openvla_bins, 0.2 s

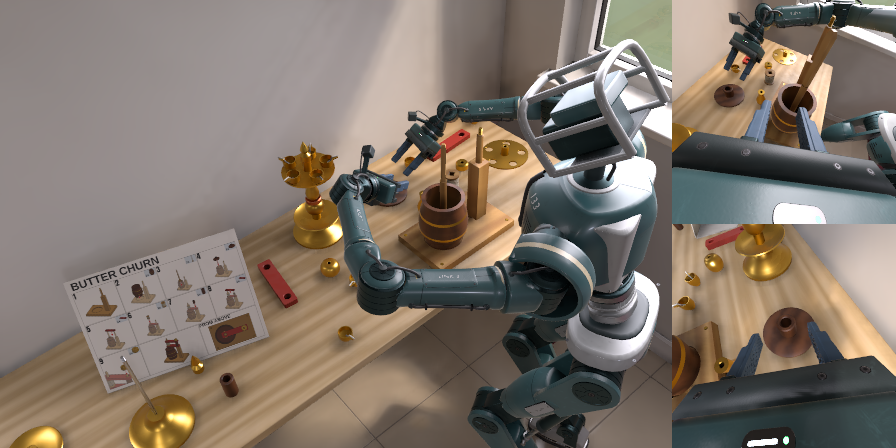R 197 -177 1958, -63 73 27, -40 -61 69, 64. L 150 -105 1610, 61 -15 78, 76 39 -52, 36. Base. Camera 2141, -11 -71 -70

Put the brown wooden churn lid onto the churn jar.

122 137 134 127 128 128 149 128 128 128 128 128 128 83 128 128 128
